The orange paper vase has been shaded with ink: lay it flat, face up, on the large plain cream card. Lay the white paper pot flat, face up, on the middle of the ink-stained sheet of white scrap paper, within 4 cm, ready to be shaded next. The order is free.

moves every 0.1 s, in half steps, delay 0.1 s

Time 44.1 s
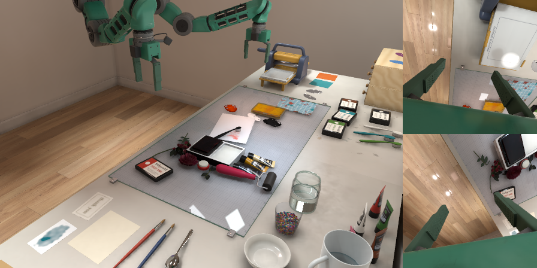C529 R460604517504600500566498425104e407577588 L572625664500600499581499441104e482587682

hold
R507504505501504498500
R520508509499510496493
R538516518498518493500
R555522525499524491487
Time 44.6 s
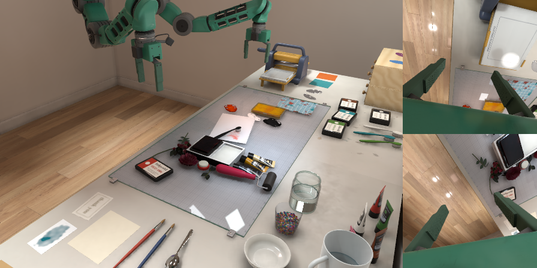C529 R462605518506600499562496422104e407579588 L572625664500600499581499441104e482587682

R565528531500530489500e498536499
R571530533498534487490
R571530533496536486500
R573528534497538484493
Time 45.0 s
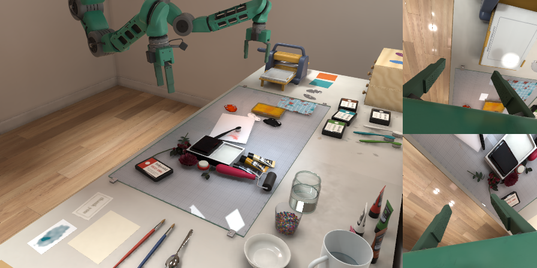C529 R476611524513599496544491410085e407587587 L572625664500600499581499441104e483587682

R571528533499538485500e499536497 Le500498500
R569530533499538485494
R565528531499538485500
R568528530499538485494
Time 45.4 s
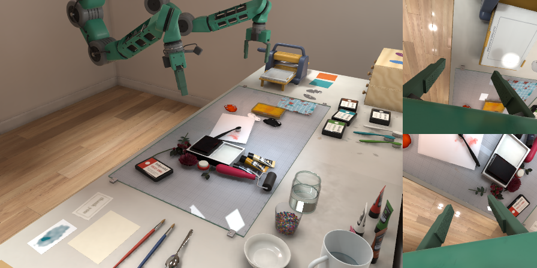C529 R488616530520598491521487403075e407595586 L572625664500600499581499441104e482587682

R568526530499538485500
R564528529496538486494
R564526529497538484500
R563528531499538485494
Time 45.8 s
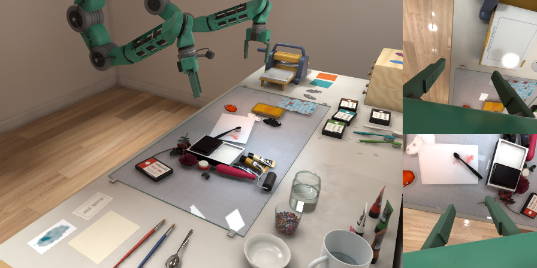C529 R504622537526595481490484402064e408600584 L572625664500600499581499441104e482587682

R564526529499536485500
R564526529499536485494
R563526531497538484500
R563528531497538484494
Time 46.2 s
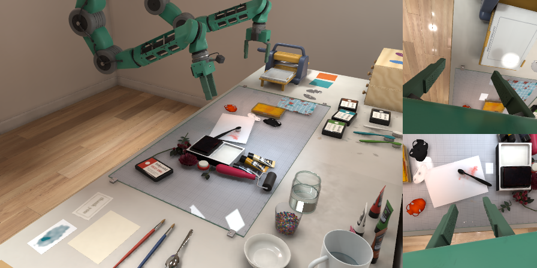C529 R517628543530591473463485408054e412603583 L572625664500600499581499441104e482587682

R563528531498536487500
R564528529498536487493
R566526529499536485500
R567528534499538485493
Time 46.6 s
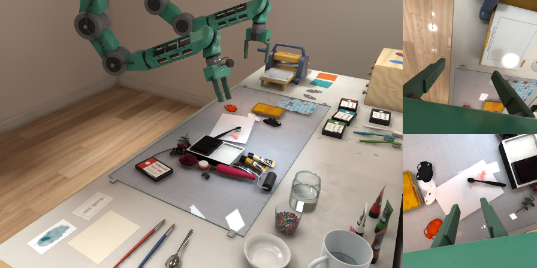C529 R530634549530588463439488422042e420604582 L572625664501600499581499441104e482587682

R568530535499538485500
R571530533497536484494
R567532532496534486500
R561532532498532487500
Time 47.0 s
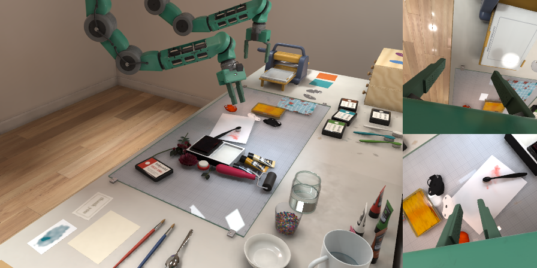C529 R545640556528584454420494441032e432603584 L572625664501600499581499441104e482587682

R550530526500526489500
R536524519501518492500
R520516509499512496500
R507508505
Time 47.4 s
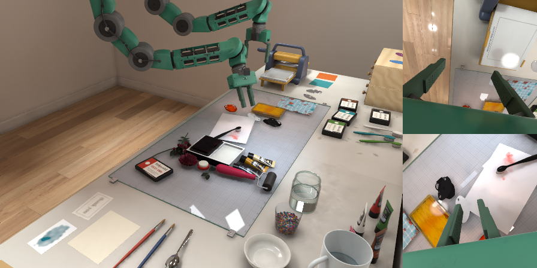C529 R554646560525582449411499455032e443600586 L573625664501600499581499441104e482587682

hold
hold
hold
R509514499
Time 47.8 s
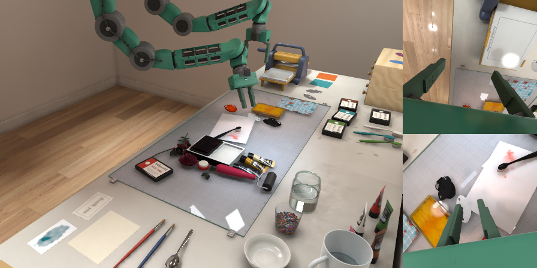C529 R554646561525582448410499457032e445600586 L572625664500600499581499441104e482587682

R517528500
R521536501
R521532501500498500500
R515530501
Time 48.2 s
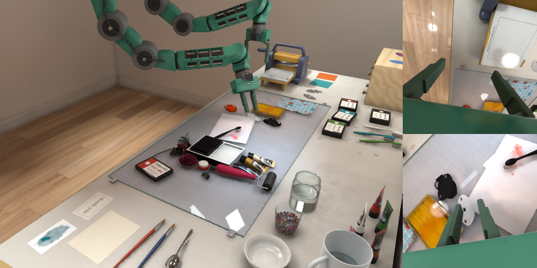C529 R557651561524582448410499457032e447599587 L572625664500600499581499441104e482587682

R508524501
R503520499
R502518501500500500500
R500512500
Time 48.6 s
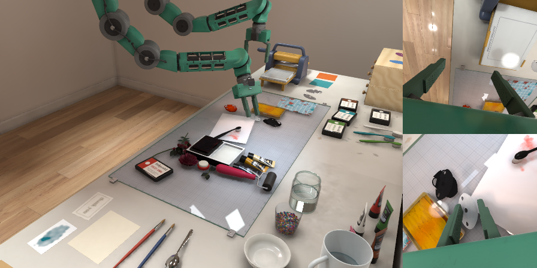C529 R559657561525582448410499456032e449598587 L572625664500600499581499441104e482587682

hold
hold
hold
R494508500502500501505
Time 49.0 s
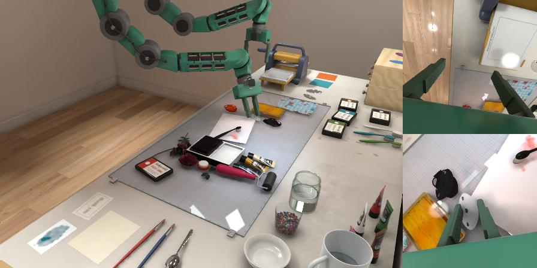C529 R560657561525582448410499456032e450598587 L572625664500600499581499441104e482587682

R492508499502500501514
R488506498
R484506497499500502526
R482504496
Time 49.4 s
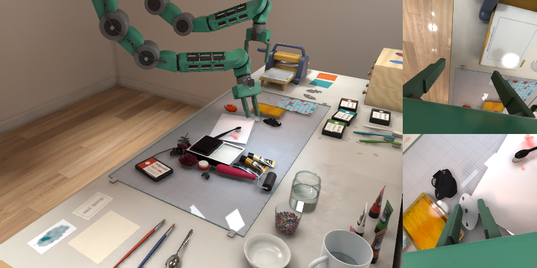C529 R559656560525582448410499456037e449598587 L573625664500600499581499441104e482587682

R482504498500500500528
R482506498
R486508497
R486510497
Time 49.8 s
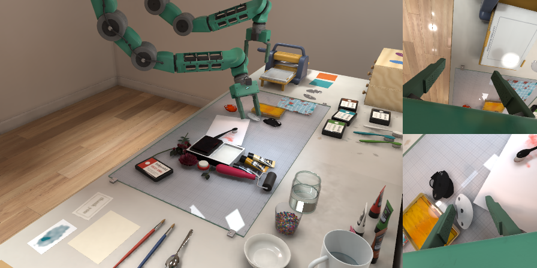C529 R557655560526581448410500456068e446600586 L573625664500600499581499441104e482587682

R486508497
R490498499
R496488501501500503493
R508486503502500501500
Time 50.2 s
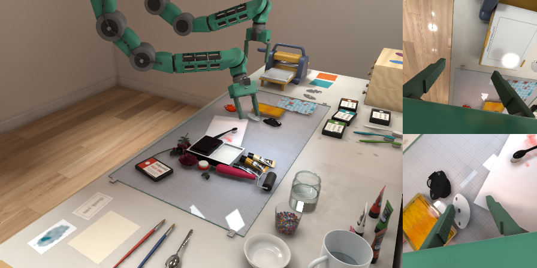C529 R555655560525582448410499456068e445600586 L572625664500600499581499441104e482587682

R517488506501500498482
R523498508
R524500510501500498478
R522502510
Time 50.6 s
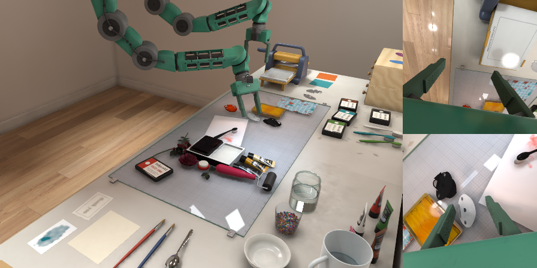C529 R558653561525582448410500456062e447599586 L572625664500600499581499441104e482587682

R514502507
R508502503
R502500501
hold
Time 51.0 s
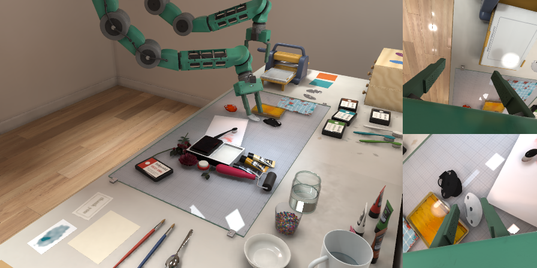C529 R561654562526582449410500456046e451597587 L572625664500600499581499441104e482587682

hold
R498506499500504500500
R498512499500506500500
R498516499500508500500
R498514499500508500500
hold
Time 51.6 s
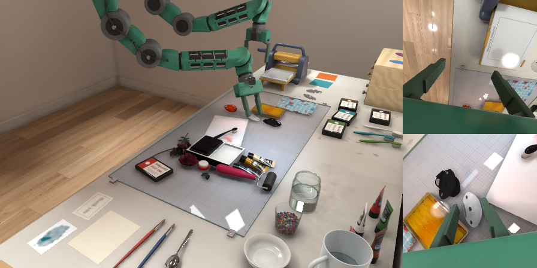C529 R561656562524582448409500459046e452597587 L572625664500600499581499441104e482587682

hold
hold
R499504502499500502500
hold
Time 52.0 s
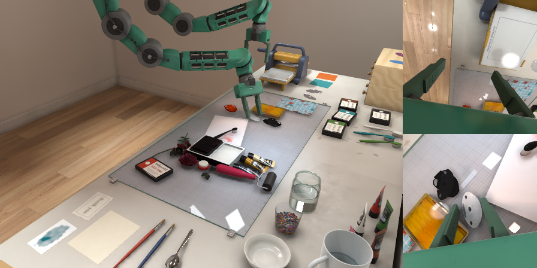C529 R560656562522582447408500461046e452596587 L572625664500600499581499441104e482587682

hold
R500500500500500500500
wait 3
R500500500500500500503
hold
hold
R500502500
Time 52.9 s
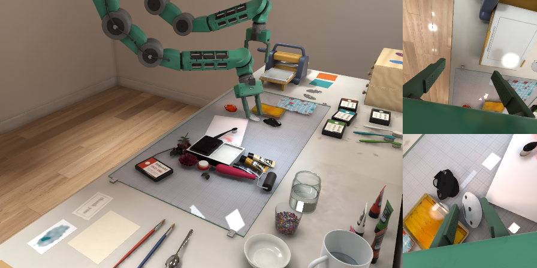C529 R560656562522582446408499461046e453596588 L572625664500600499581499441104e482587682

R499504502502500501500
hold
hold
hold
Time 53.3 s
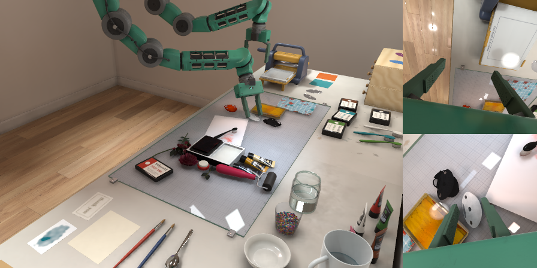C529 R560656562522582447408500461049e453596587 L572625664500600499581499441104e482587682

R499500502
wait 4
R500500500500500500503
hold
R500502500
hold
R500504500
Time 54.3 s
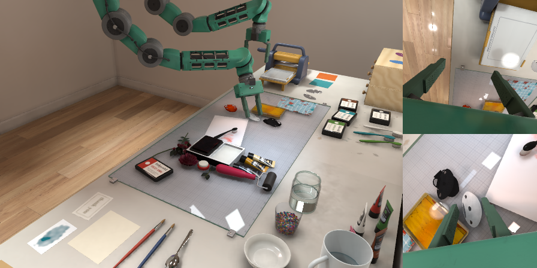C529 R560656562522582447408499461051e453596587 L572625664500600499581499441104e482587682

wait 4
R500504500500500500497
hold
hold
hold
R500504500
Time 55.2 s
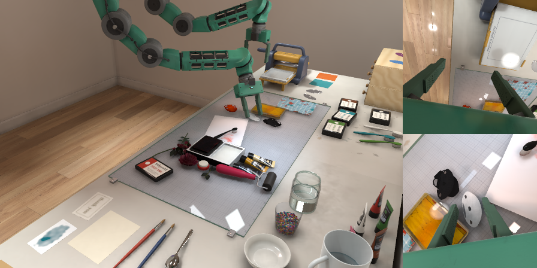C529 R560656562522582447408500461049e452596587 L572625664500600499581499441104e482587682

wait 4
R498504499499500502503
hold
hold
hold
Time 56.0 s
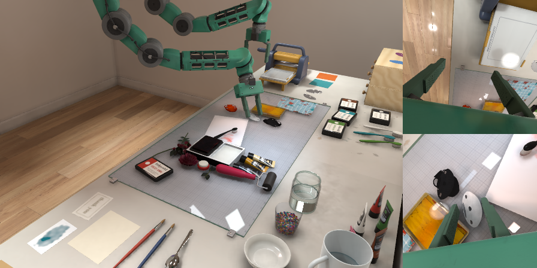C529 R560656562522582447408499461048e453596588 L572625664500600499581499441104e482587682

hold
hold
R500504500500500500490
hold
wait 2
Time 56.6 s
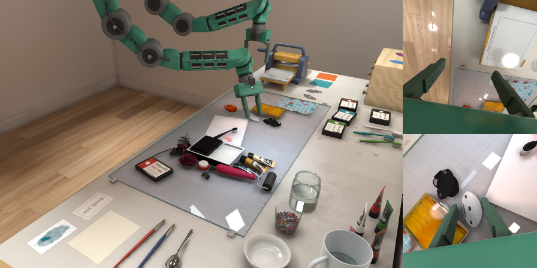C529 R560656562522582447408500461047e452596588 L572625664500600499581499441104e482587682

hold
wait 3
R501500498
R501498498
R501496498
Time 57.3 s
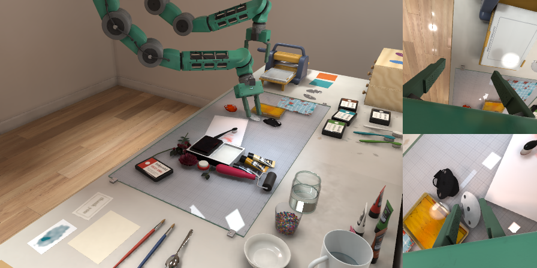C529 R560656562522582447408499461040e453596588 L572625664500600499581499441104e482587682

R501496498
hold
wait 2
R500502500
R500504500500500500504
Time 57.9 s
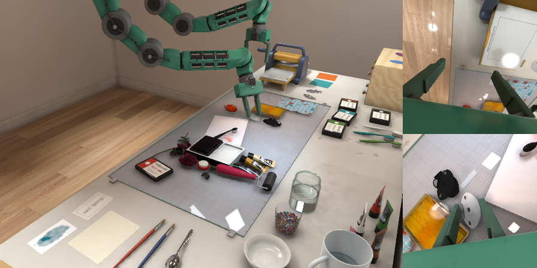C529 R560656562522582447408499461040e453596587 L572625664500600499581499441104e482587682

hold
hold
hold
R499502502
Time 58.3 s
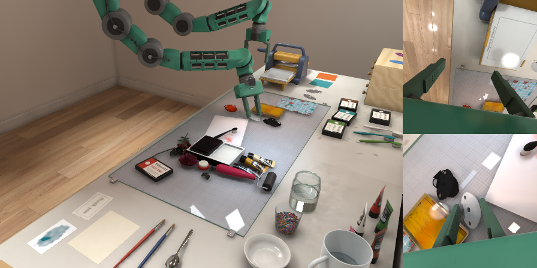C529 R560656562522582447408499461041e453596587 L572625664500600499581499441104e482587682

hold
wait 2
R499502502502500501503
hold
hold
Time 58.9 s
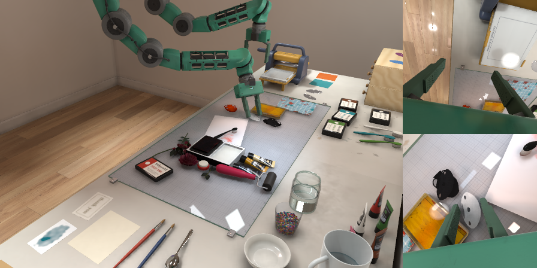C529 R560656562522582447408500461044e453596587 L572625664500600499581499441104e482587682

hold
hold
hold
hold
hold
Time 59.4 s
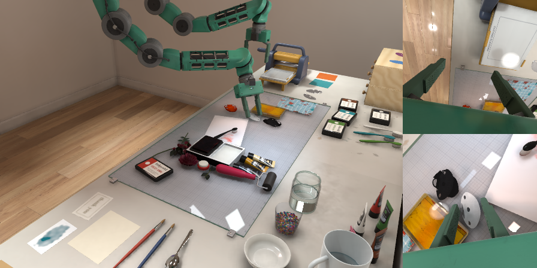C529 R560656562522582447408500461046e453596587 L572625664500600499581499441104e482587682

hold
R500500500
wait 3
R502500501500500500503
hold
hold
R500502500
hold
hold
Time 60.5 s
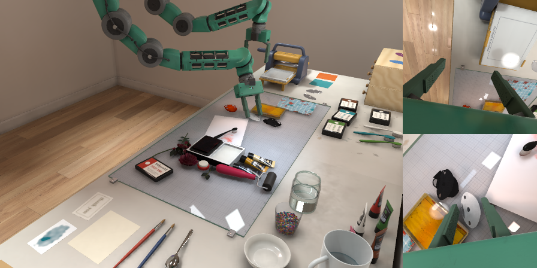C529 R560656562522582447408500461049e453596587 L572625664500600499581499441104e482587682

hold
hold
R502504501500500500503
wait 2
R499504502
hold
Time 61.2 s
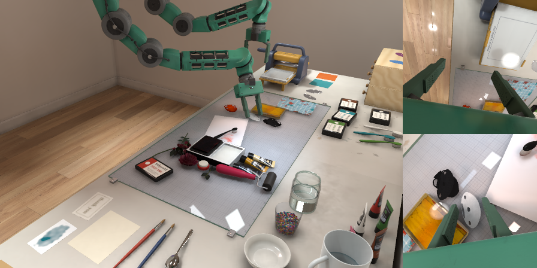C529 R560656562522582447408500461051e453596587 L572625664500600499581499441104e482587682

hold
R499504502499500502490
R499504502499500502490
R501504503500498500488
hold
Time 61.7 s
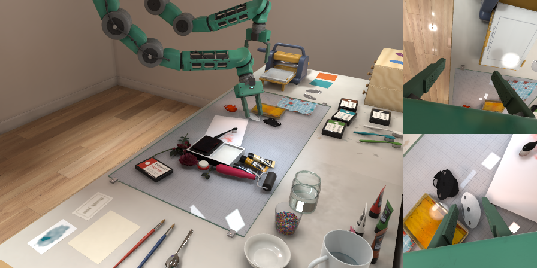C529 R560656562522582447408499462051e453596587 L572625664500600499581499441104e482587682

hold
hold
hold
hold
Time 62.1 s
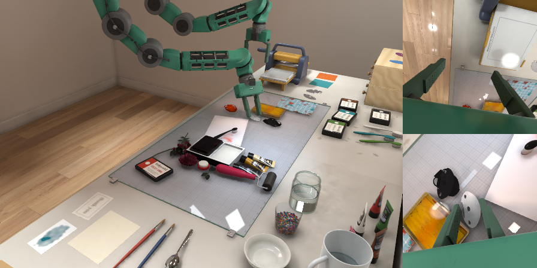C529 R560657562522582447408500461039e452596588 L572625664500600499581499441104e482587682

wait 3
R499498497
R499496496
hold
hold
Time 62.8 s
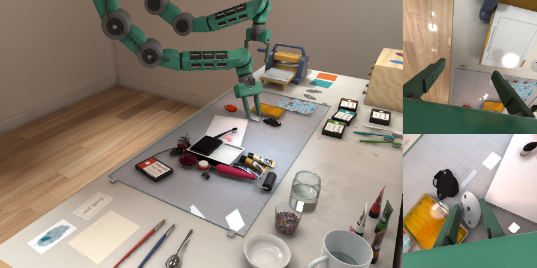C529 R560656562522582447408500461039e452597587 L572625664500600499581499441104e482587682

hold
R498488499
R495476496
R484470486
R469474474
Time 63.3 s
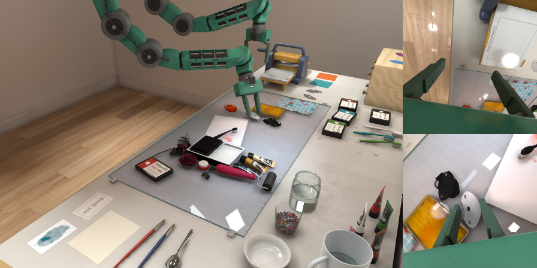C529 R560654561522582447408500461039e452597587 L572625664500600499581499441104e482587682

R451478459
R436482448
R428490441
R428494441
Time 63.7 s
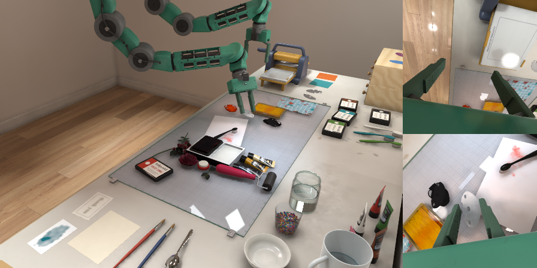C529 R551649554523582447408500461039e442601585 L573625664500600498581499441104e483587682

R429502443
R434506447500502500500
R448512456
R466514471
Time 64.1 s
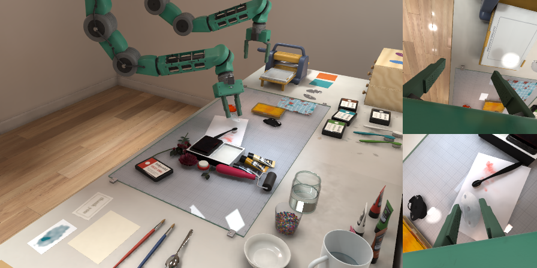C529 R536649542522582448408500461039e428605582 L572625664500600498581499441104e483587682

R484510486
hold
hold
hold
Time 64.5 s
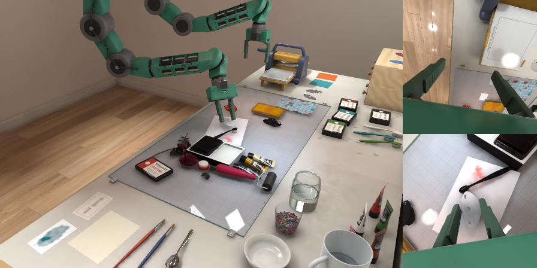C529 R531651538522582447408500461039e423606582 L572625664500600499581499441104e482587682

R501510503
R501522503
R499528502
R500524500500498500500
